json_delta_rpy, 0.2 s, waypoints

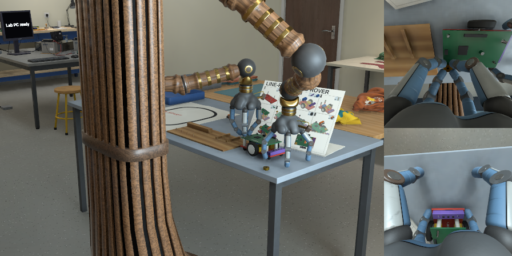R 499 -275 805, 0 0 -100, -66 75 0, 152, tips 0 -86 179, 86 0 179, 0 86 179, -86 0 179. L 475 -53 868, 0 0 -100, 67 -74 0, 18, tips 0 18 179, 18 0 178, -1 -19 179, -19 0 178. Base. Camera -1030 -1512 1467, 61 74 -27, 77 -64 -1

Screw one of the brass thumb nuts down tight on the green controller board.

{"right": {"position": {"x": 0.0, "y": -0.1, "z": 0.0}, "thumb": {"thumb_x": 0.0, "thumb_y": 0.2, "thumb_z": 0.0}, "index": {"index_x": 0.2, "index_y": 0.0, "index_z": 0.7}, "middle": {"middle_x": 0.0, "middle_y": -0.3, "middle_z": 0.0}, "ring": {"ring_x": -0.2, "ring_y": 0.0, "ring_z": 0.7}}, "left": {"position": {"x": 0.2, "y": -0.3, "z": -2.7}, "grip": 0.02, "thumb": {"thumb_x": -1.0, "thumb_y": -13.0, "thumb_z": -7.0}, "index": {"index_x": -15.2, "index_y": 1.0, "index_z": -8.2}, "middle": {"middle_x": 0.8, "middle_y": 19.3, "middle_z": -10.5}, "ring": {"ring_x": 18.8, "ring_y": -1.0, "ring_z": -10.8}}, "base": {"forward": 0.1, "left": 0.0, "turn_left": 0.0}}
